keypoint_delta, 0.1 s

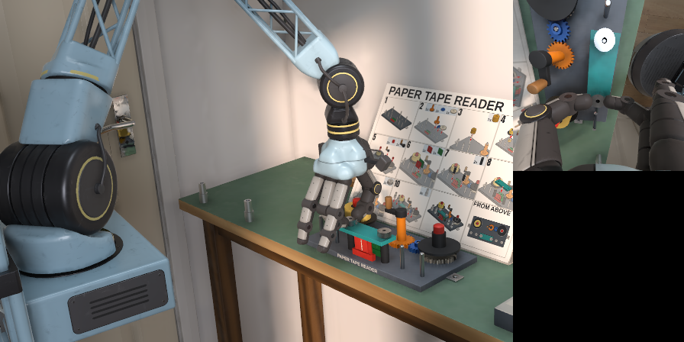R 131 553 1286, 2 100 1, -76 2 -64, 17, tips 0 -22 157, 30 104 173, 0 18 160, -30 99 175. Base. Camera 621, -3 32 95, 100 9 0

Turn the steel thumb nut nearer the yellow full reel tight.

R500499500490501487509500510t500501499i500501500m500497499r500502499 B500500500
